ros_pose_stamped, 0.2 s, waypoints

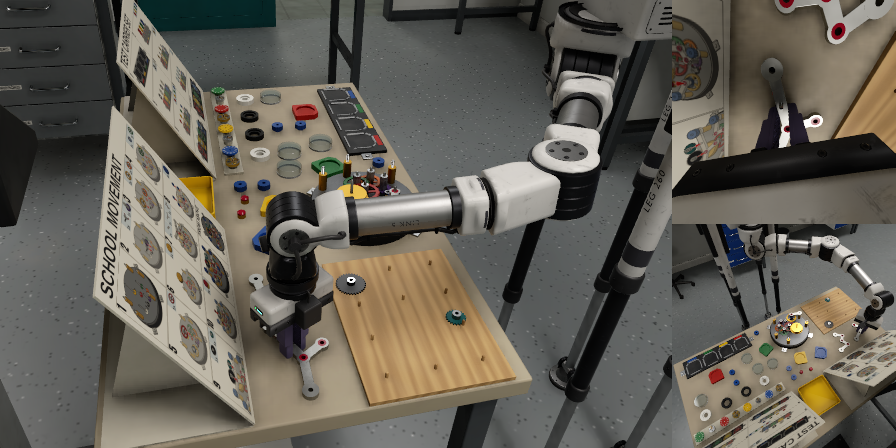R 810 285 13, 0 0 -100, -89 -46 0, 13. Base. Camera 920 882 702, -21 -77 -61, -97 24 4
pose: {position: {x: 0.8102, y: 0.2851, z: 0.0128}, orientation: {x: 0.854, y: -0.520, z: 0.001, w: 0.001}}
gripper: {position: 0.0135}
base: {forward: 0.0000, left: 0.0000, turn_left: 0.000}

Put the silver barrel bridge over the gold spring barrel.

pose: {position: {x: 0.8102, y: 0.2851, z: 0.0189}, orientation: {x: 0.854, y: -0.520, z: 0.001, w: 0.000}}
gripper: {position: 0.0000}
base: {forward: 0.0000, left: 0.0001, turn_left: 0.000}
